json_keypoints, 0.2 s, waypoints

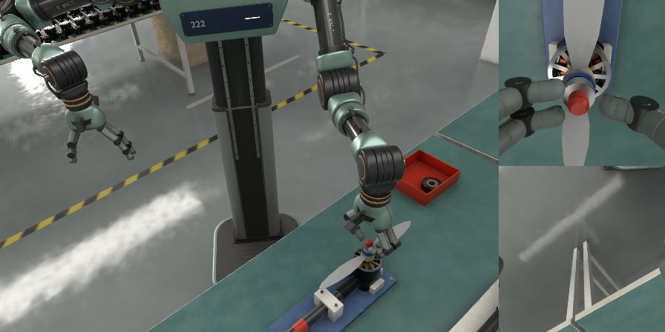R 322 -352 294, 0 0 -100, 0 100 0, 126, tips 0 -75 146, 12 74 147, -12 74 147. L 560 268 142, 0 0 -100, -83 -56 0, 24, tips 0 21 130, 12 -20 131, -12 -20 131. Base. Camera 1121 46 868, -77 -3 -64, 4 99 -10
{"right": {"points": [322.0, -352.4, 413.8, 321.6, -425.3, 293.7, 321.6, -279.2, 293.9], "thumb": [0.0, -74.9, 145.6], "index": [11.5, 73.6, 146.7], "middle": [-11.5, 73.6, 146.7]}, "left": {"points": [560.3, 268.2, 262.3, 541.6, 256.1, 142.3, 578.5, 280.8, 142.3], "thumb": [0.0, 21.4, 129.8], "index": [11.5, -20.1, 130.7], "middle": [-11.5, -20.0, 130.7]}, "base": [0.0, 0.0, 0.000]}

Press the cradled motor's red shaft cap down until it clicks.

{"right": {"points": [321.7, -352.3, 413.9, 321.5, -425.2, 293.9, 321.5, -279.1, 294.0]}, "left": {"points": [560.3, 268.4, 262.3, 525.6, 245.4, 142.4, 594.5, 291.6, 142.3], "thumb": [0.0, 41.4, 141.8], "index": [11.5, -45.1, 146.7], "middle": [-11.5, -45.0, 146.7]}, "base": [0.0, -0.1, 0.000]}
